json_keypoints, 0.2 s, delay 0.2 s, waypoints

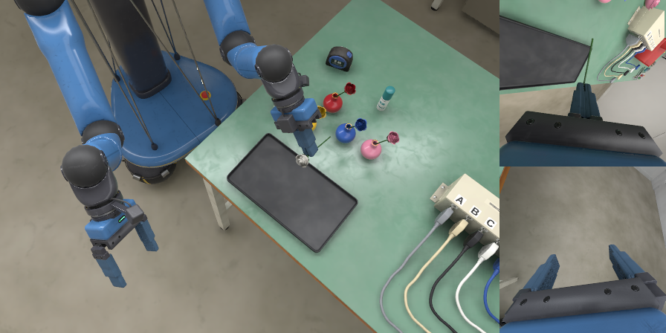R 714 -388 228, 68 -18 -71, 32 -79 52, 94. L 733 65 177, 68 -3 -74, 68 40 61, 1. Camera 966 -283 1099, -29 21 -93, 62 79 -1
{"right": {"points": [631.5, -365.7, 312.8, 695.0, -342.7, 198.4, 732.0, -432.9, 257.6]}, "left": {"points": [651.5, 68.1, 265.6, 740.0, 68.8, 183.9, 725.3, 60.3, 170.7]}}

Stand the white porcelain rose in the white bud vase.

{"right": {"points": [631.6, -365.4, 313.9, 694.7, -342.6, 199.3, 731.9, -432.6, 258.6]}, "left": {"points": [595.0, 144.4, 305.4, 690.8, 126.6, 234.6, 678.0, 117.3, 222.4]}}
